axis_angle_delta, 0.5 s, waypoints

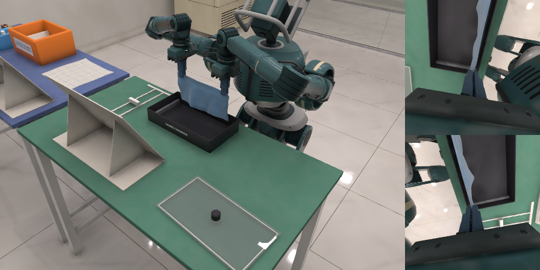R 253 -259 1026, 0 1 -100, 100 1 0, 2. L 250 -45 1023, 1 0 -100, -100 2 -1, 3. Base. Camera 1141 601 1649, -61 -51 -60, -65 76 1

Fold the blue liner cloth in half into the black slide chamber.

right position: 0.1 0.0 0.0; rotation: -0.92 -0.30 -0.24 0.3; gripper: 0.1
left position: -0.1 0.1 -0.1; rotation: 0.98 0.21 0.01 0.4; gripper: 0.0
base: 0.0 0.0 0.0
